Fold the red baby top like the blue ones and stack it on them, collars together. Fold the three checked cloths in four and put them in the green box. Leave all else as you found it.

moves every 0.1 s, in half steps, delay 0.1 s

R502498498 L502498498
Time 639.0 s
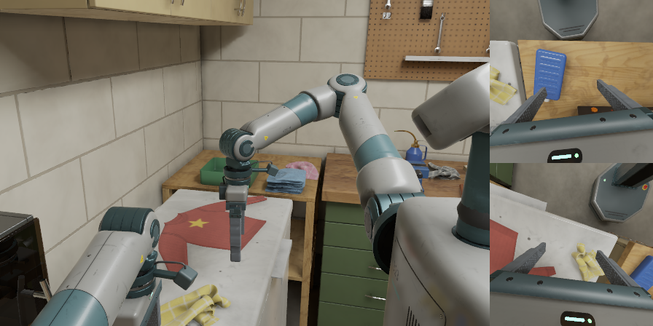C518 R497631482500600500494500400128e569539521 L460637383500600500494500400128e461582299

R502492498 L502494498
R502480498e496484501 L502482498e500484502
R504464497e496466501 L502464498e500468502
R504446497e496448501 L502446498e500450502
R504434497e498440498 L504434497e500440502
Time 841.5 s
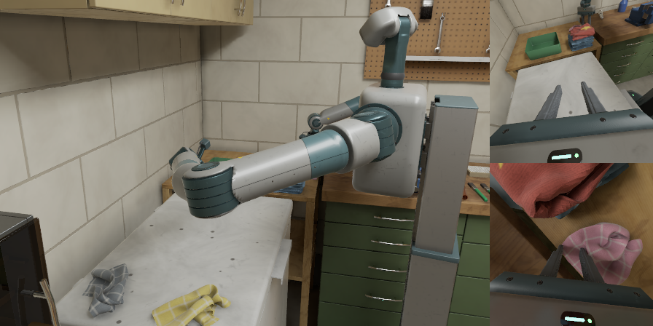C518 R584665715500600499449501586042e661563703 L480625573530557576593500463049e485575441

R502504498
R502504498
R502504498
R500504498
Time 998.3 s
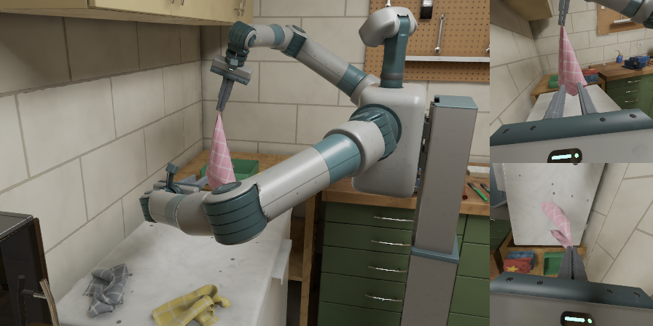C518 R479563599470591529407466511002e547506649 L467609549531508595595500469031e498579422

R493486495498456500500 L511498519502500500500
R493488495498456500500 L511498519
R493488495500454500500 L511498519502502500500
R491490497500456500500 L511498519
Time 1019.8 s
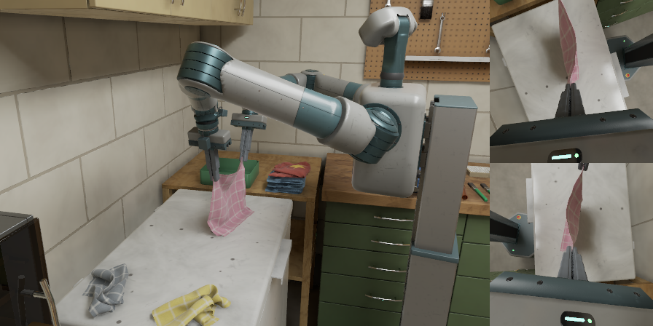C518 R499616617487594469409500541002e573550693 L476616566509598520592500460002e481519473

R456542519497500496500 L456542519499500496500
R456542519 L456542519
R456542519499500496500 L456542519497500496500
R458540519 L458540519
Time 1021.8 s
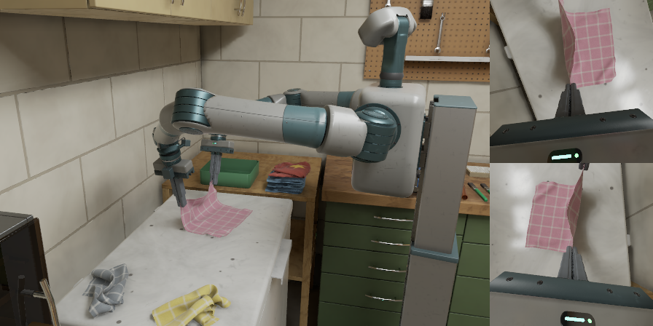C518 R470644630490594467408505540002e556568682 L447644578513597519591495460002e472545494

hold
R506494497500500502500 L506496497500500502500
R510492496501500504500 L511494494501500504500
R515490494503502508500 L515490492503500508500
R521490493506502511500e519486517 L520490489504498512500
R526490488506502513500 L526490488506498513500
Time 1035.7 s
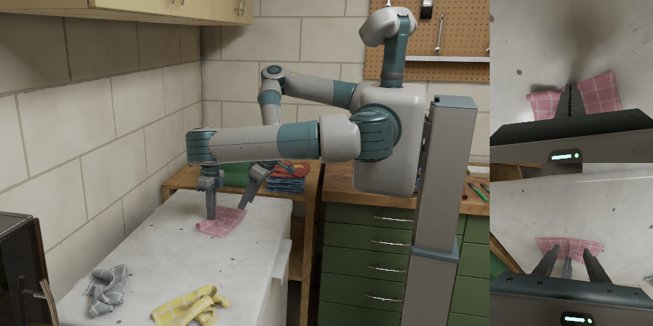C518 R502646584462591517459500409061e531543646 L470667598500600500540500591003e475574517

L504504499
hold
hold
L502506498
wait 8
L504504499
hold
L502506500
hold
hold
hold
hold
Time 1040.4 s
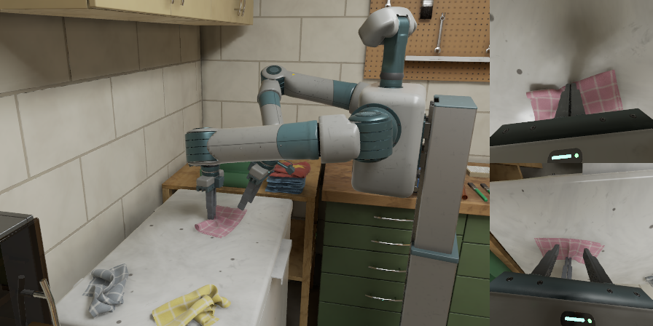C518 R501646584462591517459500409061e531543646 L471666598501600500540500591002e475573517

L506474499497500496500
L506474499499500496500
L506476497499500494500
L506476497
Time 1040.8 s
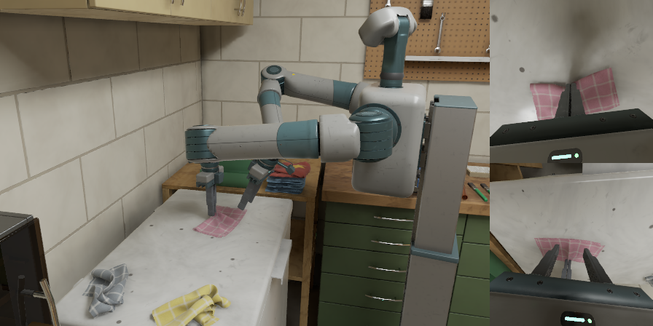C518 R501646584462591517459500409061e531543646 L471662598503600499540500591002e475571517

L506478497497500496500
L506478497497500496500
L506482499
L504486499
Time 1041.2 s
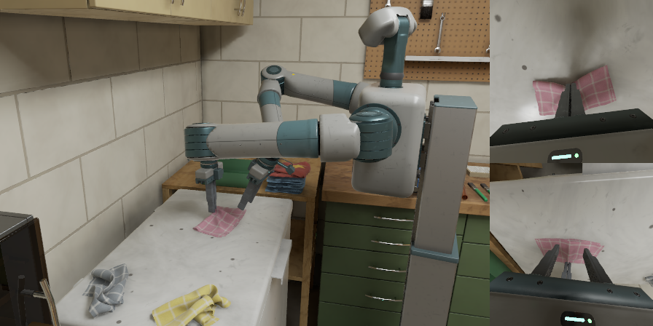C518 R501646584462591517459500409061e531543646 L472659598506600498540500592002e475570517

hold
hold
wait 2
R494500503500500502500 L502496500500500498500
R485502508503500504503
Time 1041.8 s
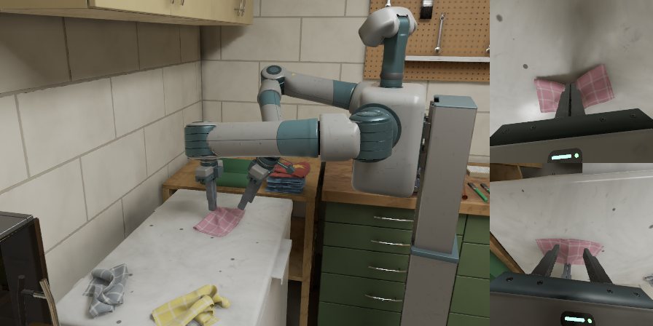C518 R501646584462591517459500409061e531543646 L472657598507600497540500592002e475569517

R474504514503500506500 L502496500497500496500
R464506518503500508500e500502502 L502496500
R457508521504500510500 L502494500497500496500
R455510523504500510506 L500494500497500496500
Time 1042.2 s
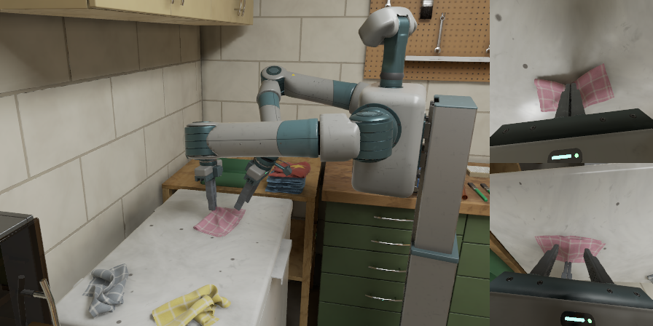C518 R498647586460590518459500409064e531543646 L472657598508600496540500591002e475569518

R455512521504498512500 L502496500497500494500
R459516521504500512500 L502496500497500494500
R462516518504500512500
R466518515504500510500 L502496500499500496500
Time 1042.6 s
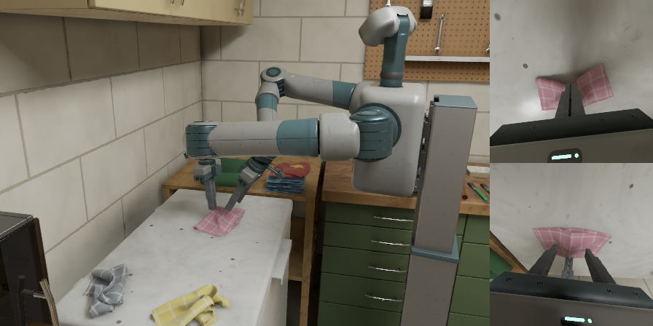C518 R490649590455587520460500409070e531545647 L472656598511599495540500591002e475569519

R472520513
R476522512
R478526512
R478528512
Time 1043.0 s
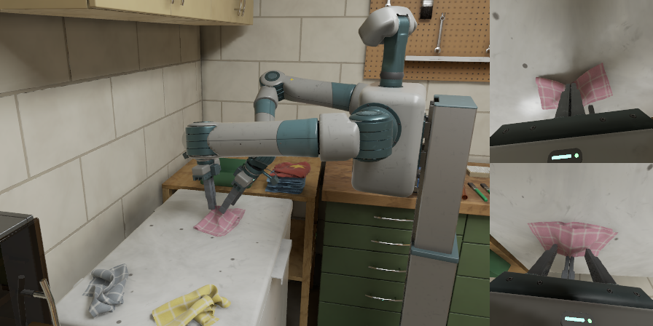C518 R484653592451585522460500409070e530548647 L472656598513599495540500591002e475569519

R479532509
R483532509
R487532506
R491530506
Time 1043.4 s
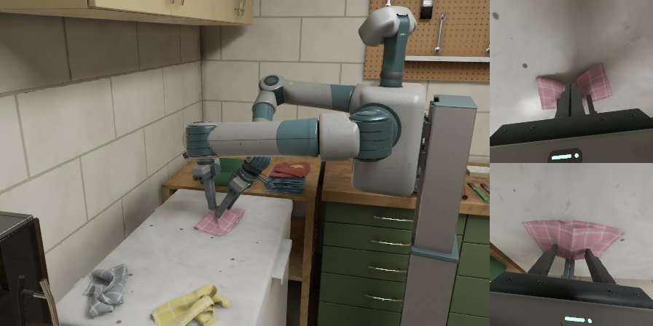C518 R480658594451585521459500409070e530552647 L472656598513599495540500591002e475570519

R494526503
R496520501
hold
hold
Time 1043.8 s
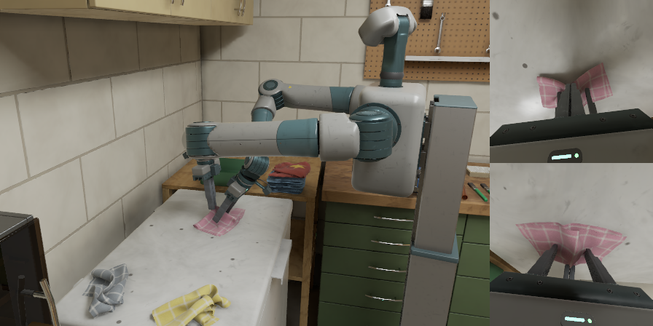C518 R478663595451585522459500409070e530556647 L472656598513599495540500591002e475570519

hold
hold
R504498499500500500490
hold
hold
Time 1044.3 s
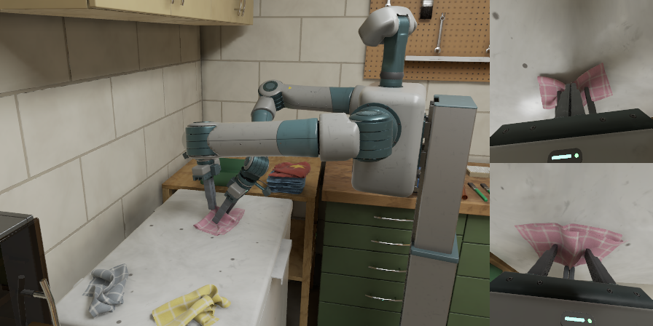C518 R478664595451585521460500409060e529557647 L472656598513599495540500591002e475570519

R502498500
R502498500500500500490
hold
hold
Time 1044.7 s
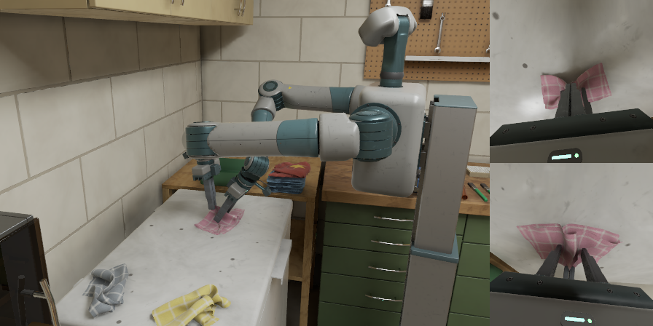C518 R479664595451585521460500409050e529557647 L472656598513599495540500591002e475570519

hold
R502498500500500500490
R502498500500500500490
R502496500500500500497
hold
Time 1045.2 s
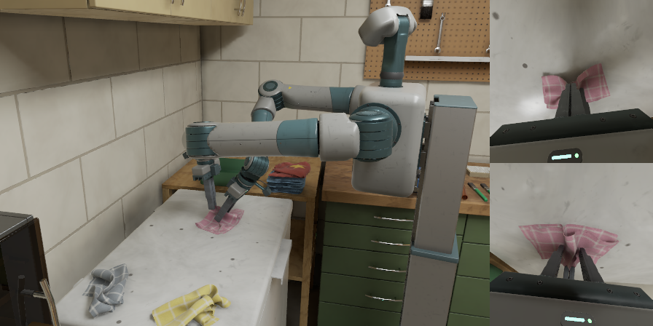C518 R479664595451585521460500409040e529557647 L472656598513599495540500591002e475570519

hold
R502498500
R502498500500500500490
hold
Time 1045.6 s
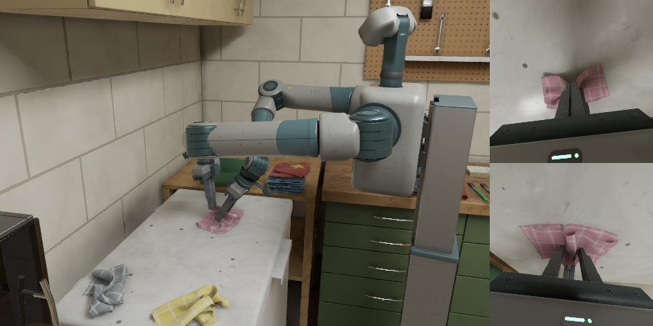C518 R478664595451585521460500409037e530557647 L472656598513599495540500591002e475570519

R502498500500500500497
hold
R502498500500500502490
R502496500
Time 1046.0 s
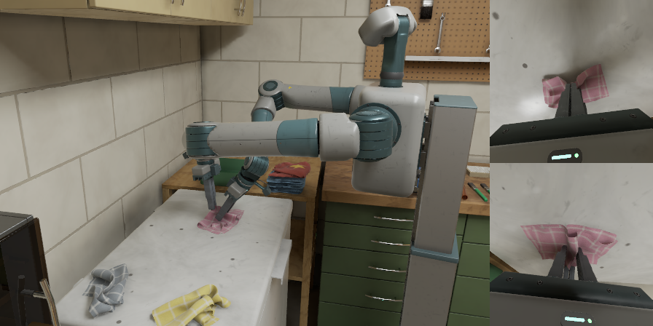C518 R478664595451585521460500409024e530557647 L472656598513599495540500591002e475570519

hold
hold
hold
R502498500500500500493
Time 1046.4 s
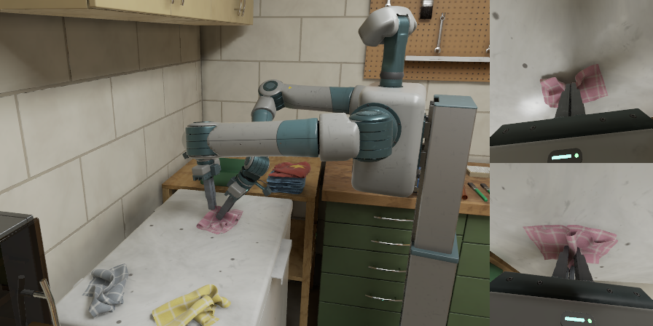C518 R478663595451584521460500409015e530557647 L472656598513599495540500591002e475570519

hold
hold
hold
R502498500500500500495
hold
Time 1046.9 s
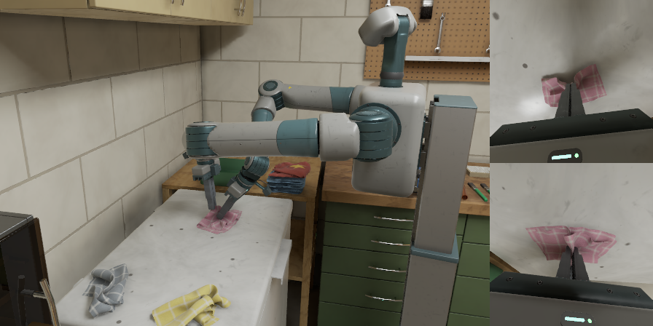C518 R478663595451584521460500409003e530557647 L472656598513599495540500591002e475569519

hold
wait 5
L502498500500500500510
L502498500500500500505
hold
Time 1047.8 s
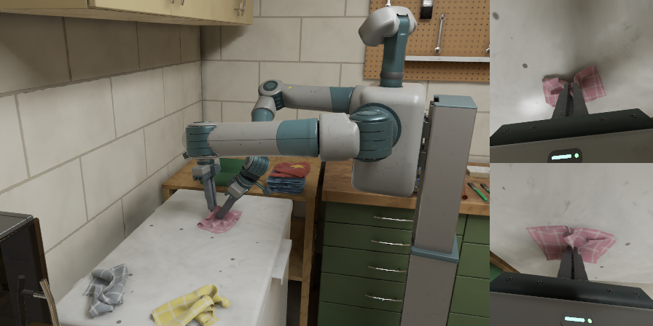C518 R478663595451584521460500409003e530557647 L472656598513599495540500591012e475570519

L500496502
L498496502498500500512
L496494501
R502496500500500498500 L494490499500500502500
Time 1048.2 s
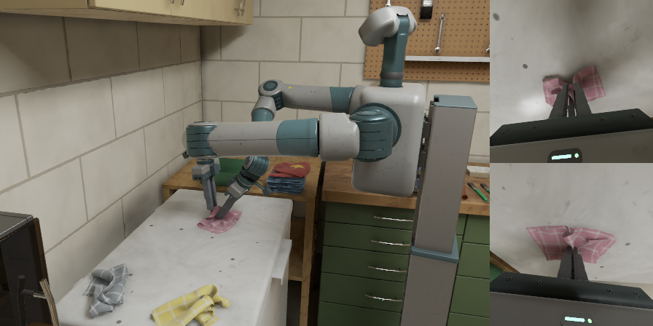C518 R478663595451584521460500409003e530557647 L471656598513599494540500592015e475569520

R502494500 L488482498505498503503
R502488500499500494500 L479470493507494503500
R504482499497500494500 L468458487509492503500
R504476499497500492500 L458448478509490503500
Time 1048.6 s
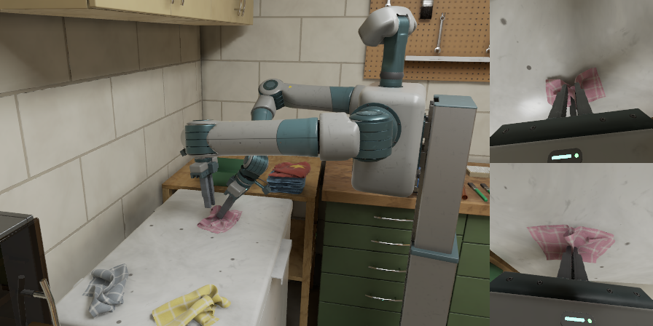C518 R479663595453586521460500409003e530556647 L469653598512599496539499592018e475568518

R506470499497500492500 L453442473509490505500
R506468501496500490500 L458444466507488505503
R505466503496500488500e507464507 L465448459505488505500
R503462508494500487500 L473456446501486506500
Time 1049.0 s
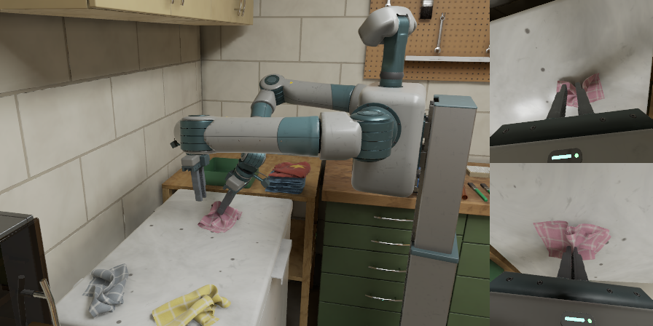C518 R479658595457588519460500408003e531552648 L461644593509600502533495594021e473563511

R502458510494500485500 L475458431499484506500
R500454514492500485500 L476460415497484505503
R501452518494500485500 L478462400497484505500
R499450522494500485500 L478464388497484505500
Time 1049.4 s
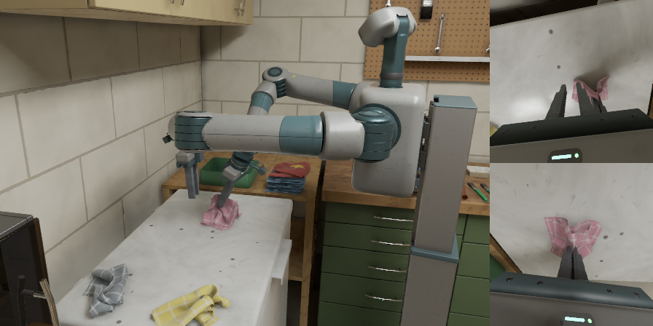C518 R479651597464592516460500408003e533544651 L456637581506600502525496597024e471559499

R500448524493500483500 L479466378497484505500e504474396
R500448528493500483500 L480470372497484505504e509478391
R501452530491500483500 L484474371497484505500e515478390
R501456530494500485500 L486482373497484505500
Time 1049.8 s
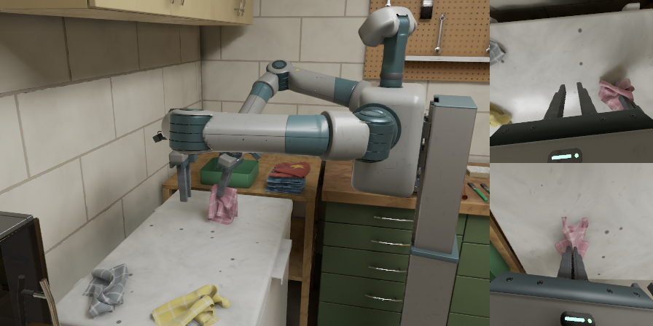C518 R479643601474596512460501408003e537538655 L452632561503600502515498599028e472554480

R499462533494500487500 L489486376497484505500
R499466533494500487500 L491492380496484503503
R499468535496498488500 L496496383496484501500
R499470535496498490500 L498498387498484500500
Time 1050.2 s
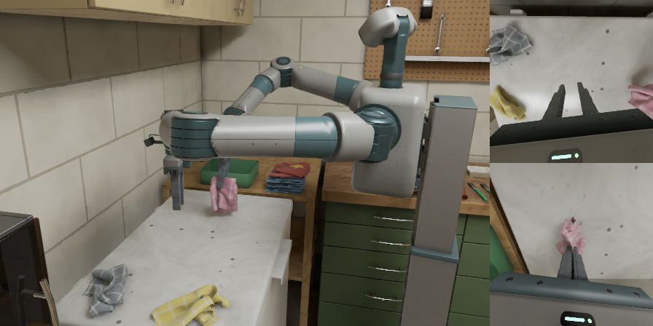C518 R478637607482598508460500408003e540535660 L450630540500600500506500600031e476552461

R500472536497496492500 L502498386498484500500
R498472539497498494500 L504498386500484500503
R498474541497498494500 L508498385500484500500e545504412
R497474543499498494500 L510500385500484500500e549504413
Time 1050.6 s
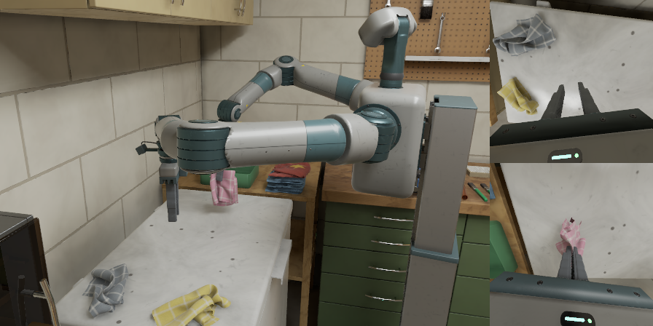C518 R477632613486599506462500408003e543534664 L449630520500600500496500600034e482553444

R497476547499496492500 L514502384498484500500e553504415
R497478547497496492500 L516504384498484500500e558508416
R498480549497496492500 L518506382498484500500
R496480551497498492500 L522506381500484498504
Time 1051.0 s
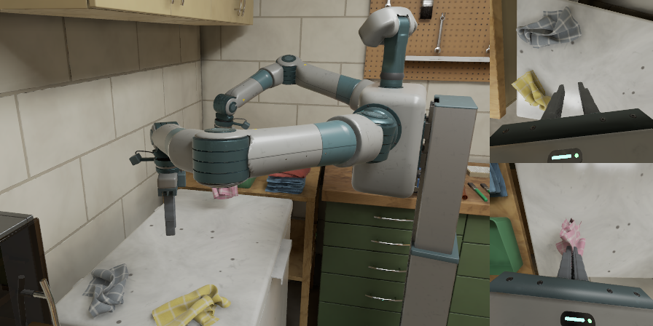C518 R476628620490599504464501407003e546534667 L451631500500600500487500599034e492554428

R496482553497498492500 L526508381500484498500
R494484554499498494500e508504511 L526510384500486500500
R496488551499498494500e507502509 L525512391498486500500
R497490543499498496500 L524512407498488500500
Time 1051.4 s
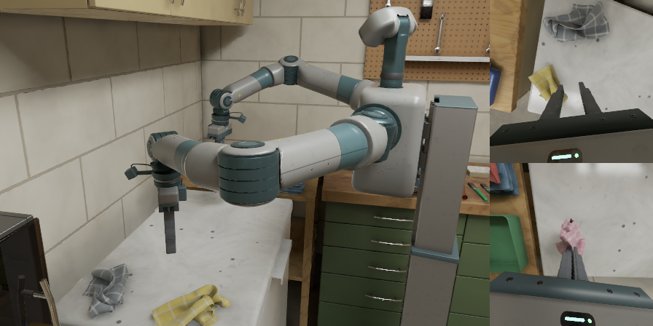C518 R475626629495600503465501406003e549535671 L455632480500600500478500598038e504556414

R499492535497498496500 L521510426498490500500
R500496524 L517506451
R502498514500498498500 L510502474500496500500
R501498508
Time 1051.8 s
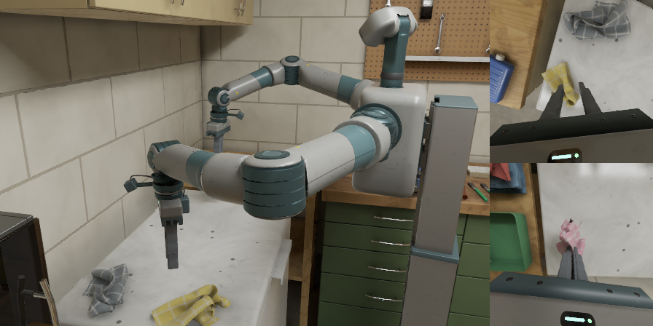C518 R475625634497600502466500406003e550535672 L458634468500600500473500596038e514558405

hold
R502498502
hold
hold
hold
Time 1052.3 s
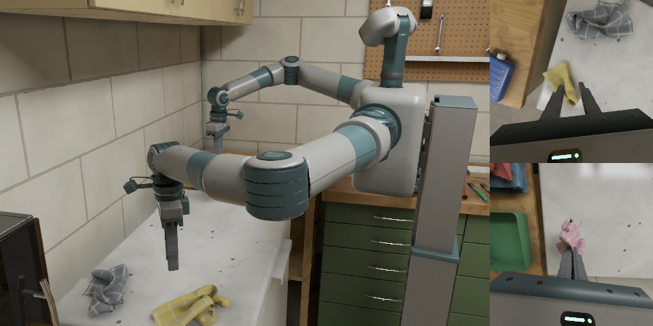C518 R475625635497600502466501406003e550535672 L458635467500600500472500596038e515559405

L502496502
R503498504 L503496504
hold
hold
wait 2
